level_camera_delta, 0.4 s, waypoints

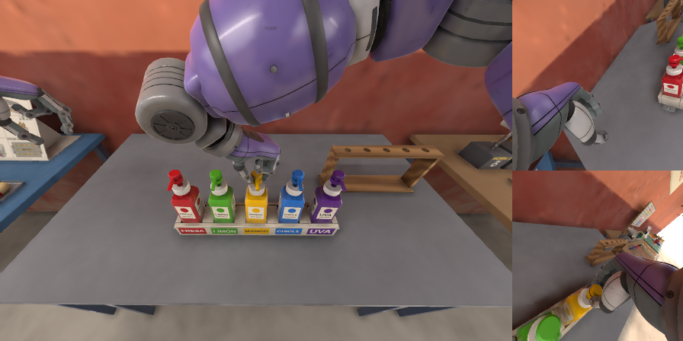R 0 273 256, 3 100 2, 87 -4 49, 17, tips 14 32 123, 24 65 125, 6 63 125, -10 43 56. L -440 202 316, 0 100 0, -50 0 -86, 34, tips 15 -22 124, 23 -71 126, 6 -72 126, -10 -40 66. Base. Head 0 45. Camera 490, 0 71 71, 100 0 0

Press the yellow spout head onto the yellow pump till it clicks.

R500501500500500500503t500498500i500502500m500502500r500500500 L500500500500500500501t500500500i500500500m500500500r500500500 B500500500
